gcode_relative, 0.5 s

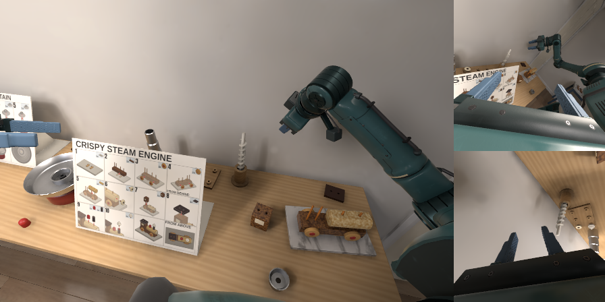R 533 -342 1103, 62 -15 -77, -37 81 -45, 49. L 491 201 1211, 3 -96 -27, -91 -14 39, 110. Base. Head -17 41. Camera 110 -23 1432, 72 -22 -66, -29 -96 0

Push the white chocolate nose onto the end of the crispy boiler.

M100 (base) 11.0 19.2 1.5
